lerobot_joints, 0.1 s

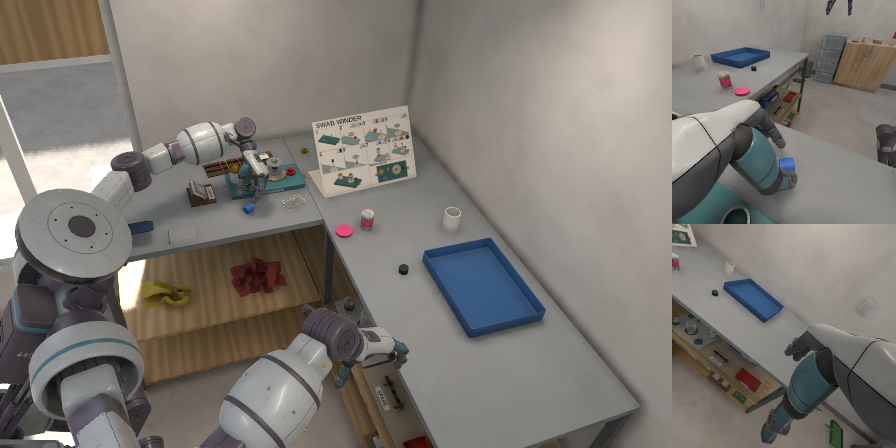R joints 36 109 20 108 99 -67 25, 662 -496 314, 0 0 -100, 100 0 0, 119, tips 21 -14 152, 30 130 154, 6 130 155. L joints 116 59 -74 56 128 -99 -46, 753 504 72, -47 -26 -84, -52 85 3, 28, tips 21 -25 153, 22 -91 155, 8 -54 93. Torso joints 265. Base. Camera 212 -1084 1387, 38 65 -66, 88 -48 4
{"right_j1.pos": 36.1, "right_j2.pos": 108.8, "right_j3.pos": 19.7, "right_j4.pos": 108.0, "right_j5.pos": 98.8, "right_j6.pos": -67.2, "right_j7.pos": 25.4, "right_grip.pos": 100, "right_thumb_x.pos": 21.3, "right_thumb_y.pos": -13.6, "right_thumb_z.pos": 151.9, "right_index_x.pos": 29.9, "right_index_y.pos": 129.6, "right_index_z.pos": 153.6, "right_middle_x.pos": 5.8, "right_middle_y.pos": 130.3, "right_middle_z.pos": 154.5, "left_j1.pos": 116.4, "left_j2.pos": 59.1, "left_j3.pos": -73.6, "left_j4.pos": 56.3, "left_j5.pos": 127.5, "left_j6.pos": -98.6, "left_j7.pos": -45.6, "left_grip.pos": 23, "left_thumb_x.pos": 21.3, "left_thumb_y.pos": -24.6, "left_thumb_z.pos": 153.1, "left_index_x.pos": 22.2, "left_index_y.pos": -90.8, "left_index_z.pos": 154.9, "left_middle_x.pos": 8.4, "left_middle_y.pos": -54.5, "left_middle_z.pos": 92.7, "t1.pos": 265.2, "forward.pos": 0.0, "left.pos": 0.0, "turn_left.pos": 0.0}

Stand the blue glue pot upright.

{"right_j1.pos": 36.1, "right_j2.pos": 108.8, "right_j3.pos": 19.7, "right_j4.pos": 108.0, "right_j5.pos": 98.8, "right_j6.pos": -67.2, "right_j7.pos": 25.4, "right_grip.pos": 100, "right_thumb_x.pos": 21.2, "right_thumb_y.pos": -13.5, "right_thumb_z.pos": 151.9, "right_index_x.pos": 30.0, "right_index_y.pos": 129.5, "right_index_z.pos": 153.6, "right_middle_x.pos": 5.7, "right_middle_y.pos": 130.2, "right_middle_z.pos": 154.5, "left_j1.pos": 115.8, "left_j2.pos": 55.6, "left_j3.pos": -73.5, "left_j4.pos": 51.4, "left_j5.pos": 128.1, "left_j6.pos": -104.2, "left_j7.pos": -50.7, "left_grip.pos": 24, "left_thumb_x.pos": 21.4, "left_thumb_y.pos": -24.2, "left_thumb_z.pos": 152.9, "left_index_x.pos": 21.8, "left_index_y.pos": -90.8, "left_index_z.pos": 154.6, "left_middle_x.pos": 8.3, "left_middle_y.pos": -54.6, "left_middle_z.pos": 92.9, "t1.pos": 265.2, "forward.pos": 0.0, "left.pos": 0.0, "turn_left.pos": 0.0}
